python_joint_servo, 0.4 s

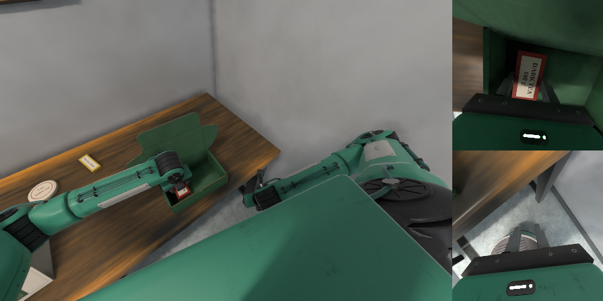R joints 42 60 -101 136 12 -79 103, 325 -251 750, 36 -8 -93, -21 -98 0, 31. L joints 59 23 -87 109 50 -92 95, 476 25 816, 17 3 -99, 17 -99 -1, 55. Torso joints 662. Base. Head -24 52. Camera 123 -32 1446, 56 -25 -79, -41 -91 0
right.servo_j([0.730, 1.041, -1.755, 2.367, 0.206, -1.387, 1.805])
right.gripper.move(0.031)
left.servo_j([1.022, 0.397, -1.511, 1.910, 0.869, -1.609, 1.657])
left.gripper.move(0.055)
torso.move(0.662)
base.move(0.000, 0.000, 0.000)
head.move(-0.417, 0.907)

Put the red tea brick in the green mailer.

right.servo_j([0.730, 1.041, -1.755, 2.366, 0.205, -1.386, 1.805])
left.servo_j([0.999, 0.396, -1.524, 1.886, 0.842, -1.578, 1.648])
left.gripper.move(0.066)
head.move(-0.415, 0.906)
